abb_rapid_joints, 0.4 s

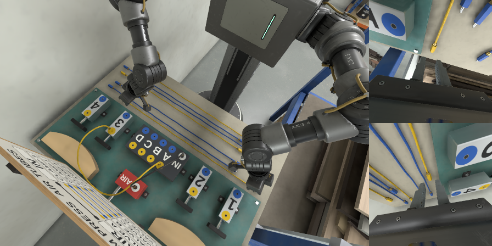R joints 105 7 -136 86 -74 8 -106, 575 -267 65, 6 -47 -88, 100 1 6, 24. L joints 107 22 -137 91 -75 2 -111, 556 387 66, 2 48 -88, -100 -7 -6, 24. Torso joints 740. Base. Camera 809 159 768, -37 -20 -91, -59 80 7
T_ROB_R: MoveAbsJ [105.3,6.8,-135.7,85.8,-74.5,8.1,-106.3], vmax, fine, tool0;
T_ROB_R: g_MoveTo 23.7;
T_ROB_L: MoveAbsJ [106.5,22.4,-136.8,91.1,-75.5,1.6,-111.0], vmax, fine, tool0;
T_ROB_L: g_MoveTo 23.7;
Set_torso [740.0];
Set_base [0.0,0.0,0.0];

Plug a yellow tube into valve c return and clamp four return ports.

T_ROB_R: MoveAbsJ [104.4,7.6,-139.3,84.3,-74.6,7.5,-113.2], vmax, fine, tool0;
T_ROB_L: MoveAbsJ [105.0,20.9,-139.1,88.8,-75.9,1.3,-116.1], vmax, fine, tool0;
Set_base [-0.1,0.0,0.0];
